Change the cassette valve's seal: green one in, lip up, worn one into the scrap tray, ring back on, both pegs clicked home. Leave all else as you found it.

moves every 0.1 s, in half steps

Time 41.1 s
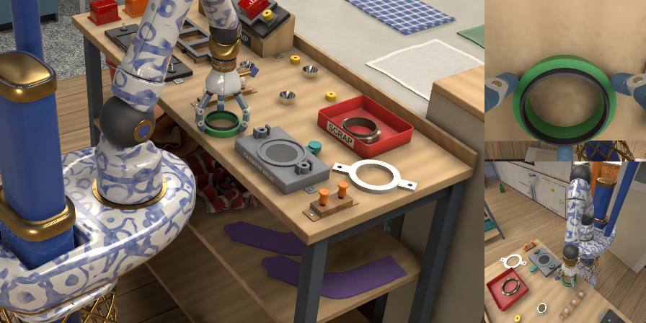C535 R499770677500600500506500400098t500442647i550529647m451528646e479648626

Rt500503501i488493500m513493500
Rt500513500i474485497m525486497
Rt500522498i465480492m534480492
R500496500t500524498i466483492m532482492
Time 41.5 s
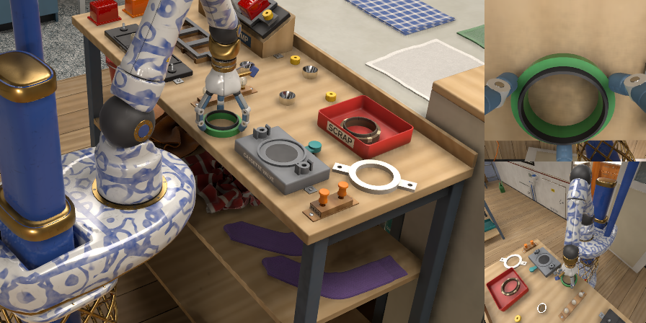C535 R499770677500600500506500400094t500442647i548526647m454525647e479648626

R500488500
R502480499i468483493m532484493
R502472499
R503458496
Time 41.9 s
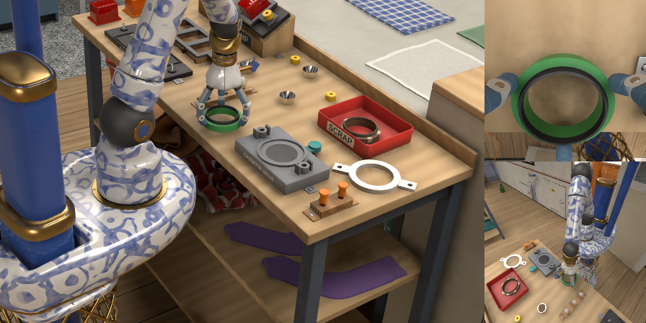C535 R500765677500600500506500400094t500442647i548526647m453525647e477646624

R507446492
R522438476
R539436457
R555452439
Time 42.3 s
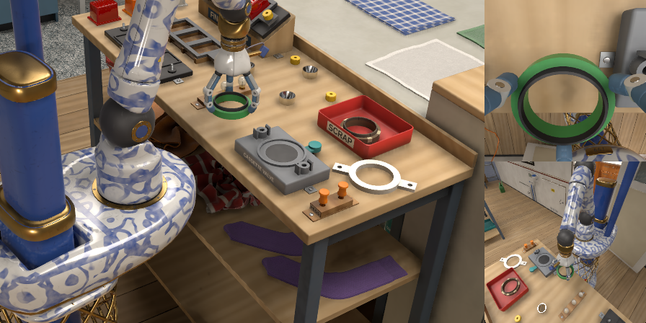C535 R504753672500600500506500400094t500442647i548526647m453525647e472642615

R564476430
R569492426
R568498424498500501500
R570500423
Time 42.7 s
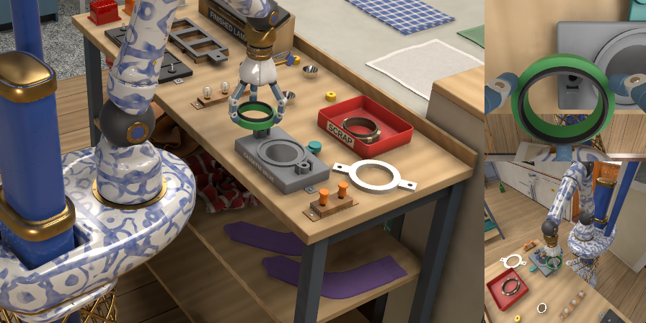C535 R521750654500600500506500400094t500442647i548526647m453525647e472640609

R569504426
R567510426
R561518433500500500500
R539534457
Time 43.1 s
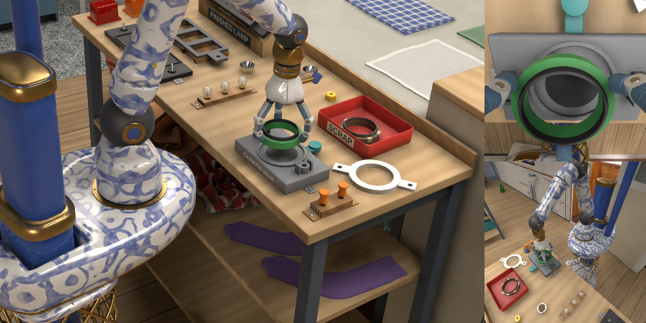C535 R535753640499600501506501400094t500442647i548526647m453525647e478642606

R513544485i468482493
R500530500
R498510501
hold
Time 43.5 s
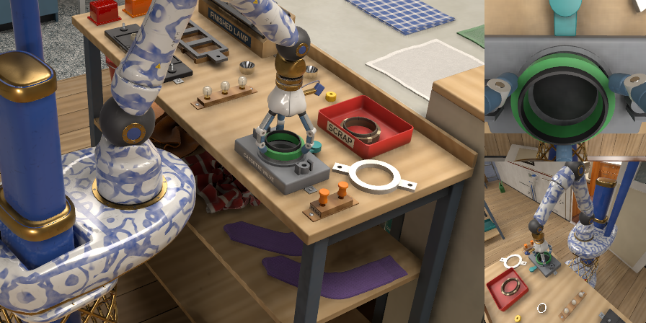C535 R536758639500600500506500400094t500442647i548526647m454525647e482643607

hold
R502502499
R502506499
R502508499
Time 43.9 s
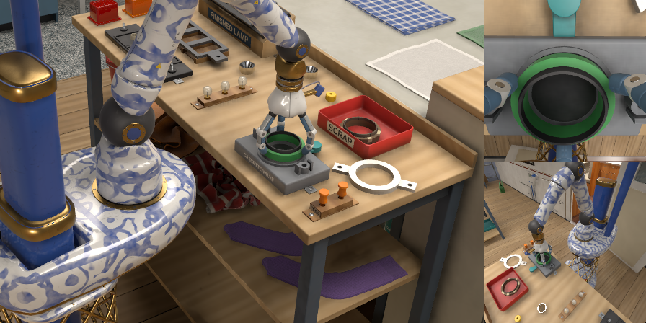C535 R536759639500600500506500400094t500442647i548526647m454525647e482644608

R500508500
R499508498
R499508498
R500508500
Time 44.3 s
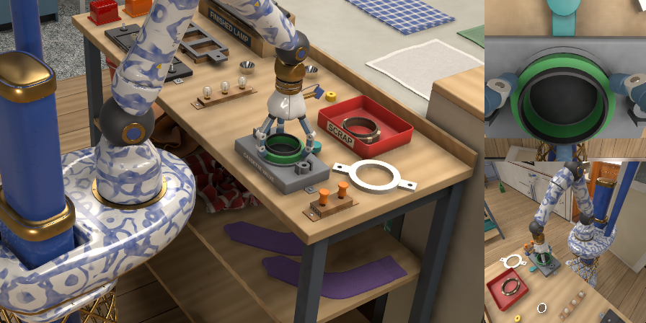C535 R536761638500600500506500400094t500442647i548526647m453525647e483644608

R501510502t500523498i469481493m532483492e512504497
R501512502
R500512500
hold
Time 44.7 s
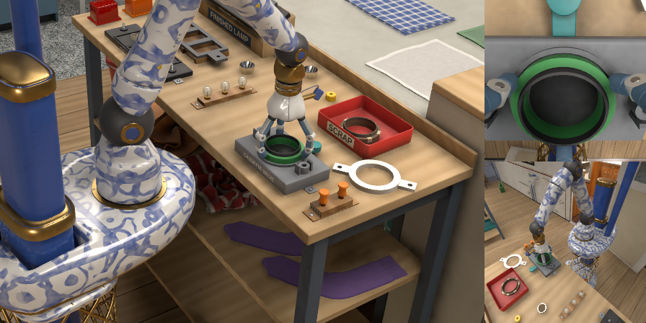C535 R536761639500600500506500400094t500442647i548526647m454525646e484644607

hold
R503506501t500518499i476485496m525487496
R503500501t500506500i492495500m509496500
R501500502t500499500i501500500m500500501
Rt500499500i501500500m499500500
Rt500498500i501500500m499500500
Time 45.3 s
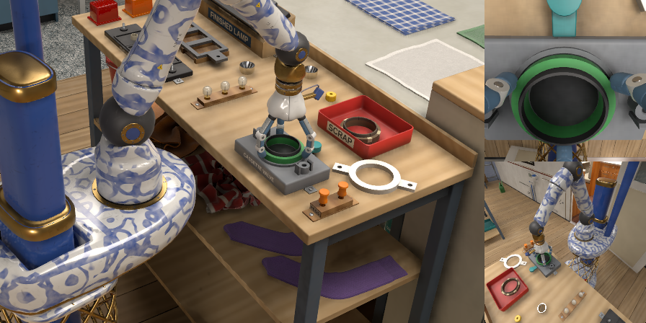C535 R536761639500600500506500400098t500441647i549527647m451527647e484644607

R502496499t500498500i502501500m499501500
R502472499501500497500t500495500i505503500m495503500
R502446499502498495500t500491500i509506500m489508500
R509434496507492486500t500487500i512508500m486509500
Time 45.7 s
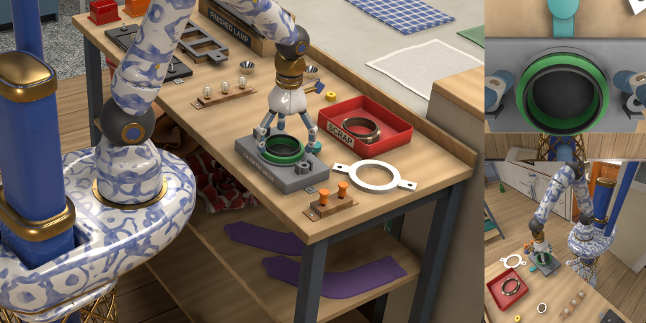C535 R536755639502600501506501400110t500435647i554530647m446530647e480642606

R522436494510488475500t500486500i514509500m485509500
R533450491512486470500t500490500
R544464490511486468500
R552478489509486467500t500499500m500501500
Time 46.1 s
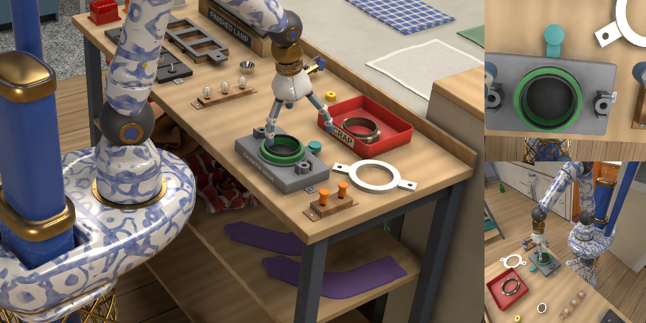C535 R543744637522597510517507402142t500421647i568539647m431539647e469639601

R554488488506488466500
R554496488504488467500
R556500487502486466500
R564502485498486468500
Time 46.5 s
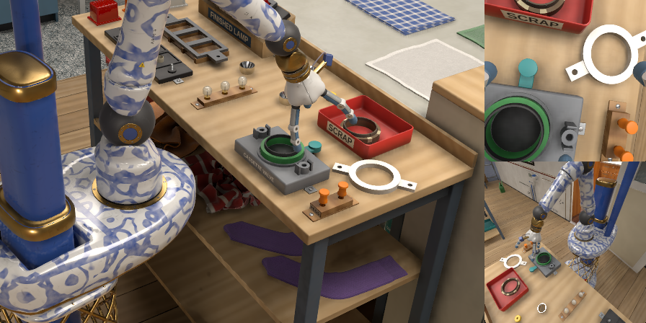C535 R556742635544588517528504404142t500421647i568539647m432540647e468638600

R573500486494484474500
R584502485487482486500
R587502483480482500500
R579508485480484514500
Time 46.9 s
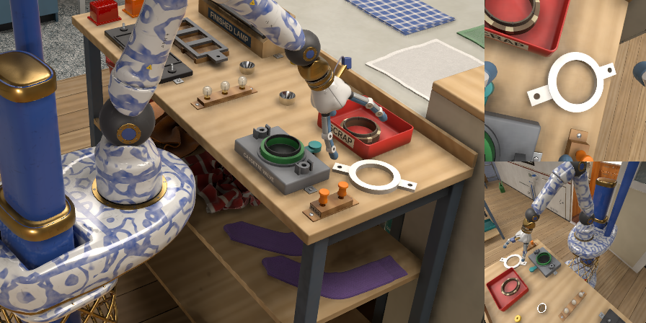C535 R571742632551584516539494408142t500421647i568539647m432540647e480642601

R567516486482486524500
R555524490484486527500
R547532491485488529500
R537542494486488531500e584558500
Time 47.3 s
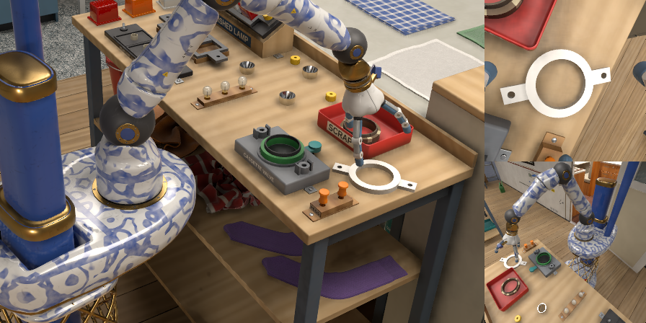C535 R586748629531595508551491415142t500421647i568539647m432540647e498651602

R529550495489488532500
R521554497490490531500
R513558500492490530500
R509560500493492523500
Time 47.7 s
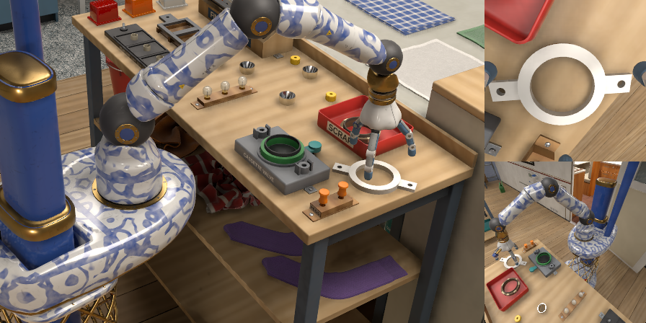C535 R590760629507600502560498420142t500421647i568539647m432540647e515666603

R504552498495494513500
R499530498499496507500
R500510500
hold
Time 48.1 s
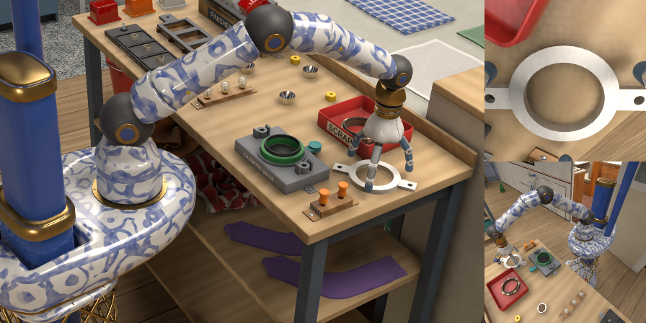C535 R590767628499600500563501422142t500421647i568539647m432540647e520672604

hold
hold
R500508500t500503500i498499500m501499500
R498516501499502498500t500509500i493496500m506496500
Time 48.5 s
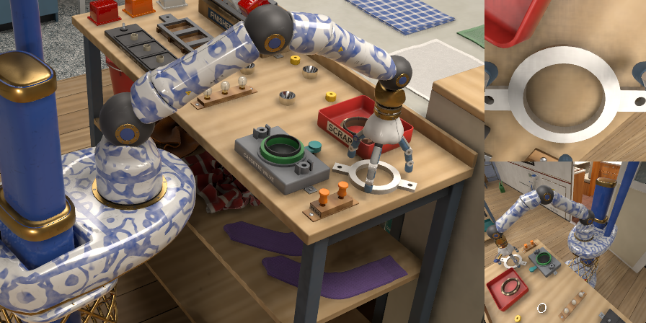C535 R590768628500600500563501422141t500422647i568539647m432539647e520672604

R498520501t500512500i490494500m509494500
R498520501t500510499i491495499m509495499
Rt500507499i497498499m508496499
R500504500t500505500i496498500m503498500
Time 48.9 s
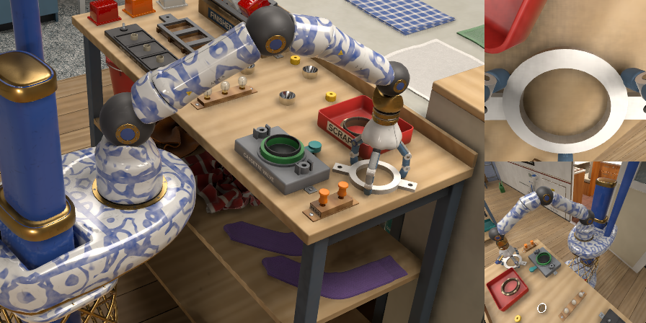C535 R590771628500600500562500421116t500434646i558533646m443534646e520673605

Rt500496501i495497501m503498501
Rt500503503i485492502m512492502
Rt500512503i477487501m522487501
Rt500515501i476487499m523487500
R498496501i478488500m523489500
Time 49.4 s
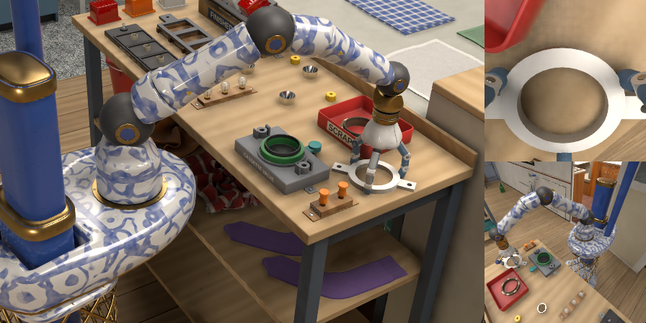C535 R590771628500600500562500421113t500433648i555531647m444531647e520673605

R500490500t500514501
R500480500
R500470500
R498456501500504500500
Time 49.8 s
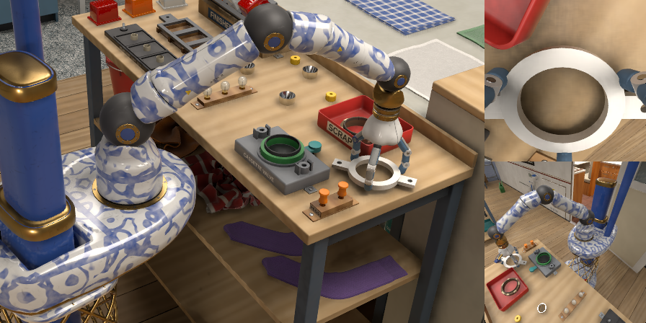C535 R590768628500600500562500421113t500433648i555530647m444531647e519672605

R492442502500510500500
R472430507500518500500
R450424510498524501500
R425440515498528501500
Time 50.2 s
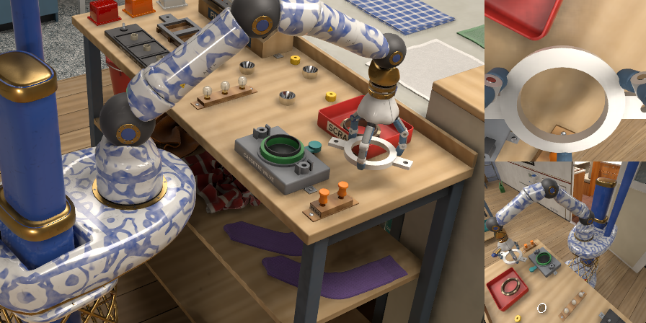C535 R584753630501600500552500414113t500433648i555530647m444531647e511662605

R409466519501530502500
R399486521501530502500e430444498
R397494520498532501500
R395498521498532501500
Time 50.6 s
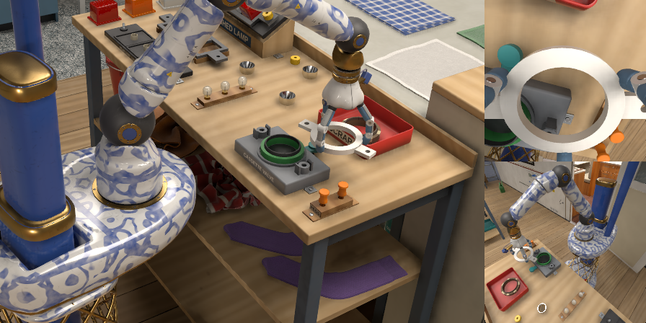C535 R563749634501600500531500405113t500433648i555530647m444531647e496650605

R396500523501530502500
R396504523501528502500
R403510519499524503500
R432524515499518503500
